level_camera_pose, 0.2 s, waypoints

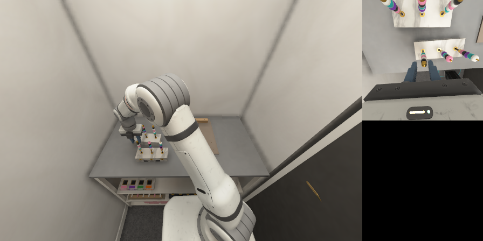R -268 584 439, 0 100 1, 100 0 3, 28. Base. Camera 1617, 0 69 72, 100 0 0
R433646360500600501600500503028 B500500500

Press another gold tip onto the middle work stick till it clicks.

R437640361500600501600500503023
